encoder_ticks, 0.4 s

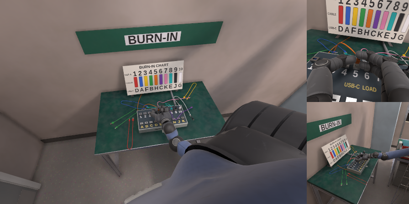R joints -24 20 -5 114 26 -29 104, 623 -449 98, 86 -32 -39, -34 -94 3, 1, tips 0 -15 160, 15 3 160, -15 14 161. Torso joints 942. Base. Head -35 50. Camera 115 -51 953, 53 -36 -77, -57 -82 0
1775,2272,1992,3350,2343,1719,3232,1,0,-15,160,15,3,160,-15,14,161,942,0,0,2048,1651,2618

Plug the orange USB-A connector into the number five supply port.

1776,2271,1992,3346,2342,1722,3233,0,0,-9,156,15,0,158,-15,8,158,942,0,0,2048,1652,2617
